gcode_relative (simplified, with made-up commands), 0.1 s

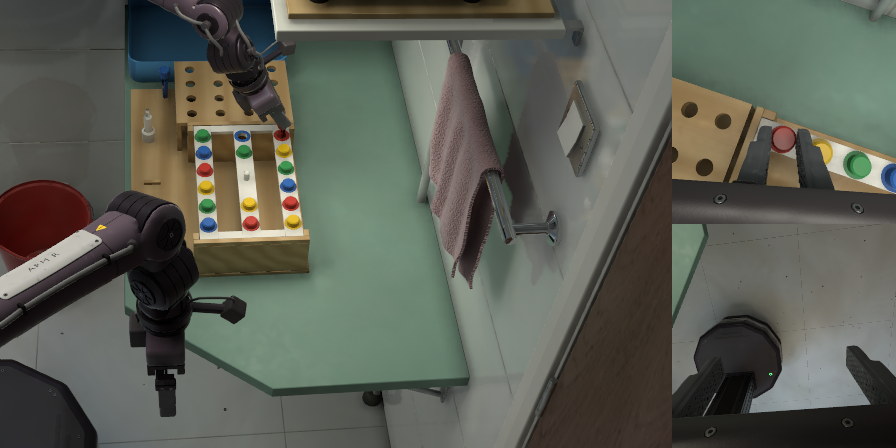R 420 -309 1063, 0 0 -100, 0 -100 0, 110. L 628 356 886, 48 14 -87, 27 -96 -1, 21. Base. Camera 446 -1114 2317, 14 64 -76, 99 -10 9

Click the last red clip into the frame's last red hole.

T2 G91 G1 X0.0 Y0.0 Z-9.3 A0.0 B0.0 C0.0 S0.4
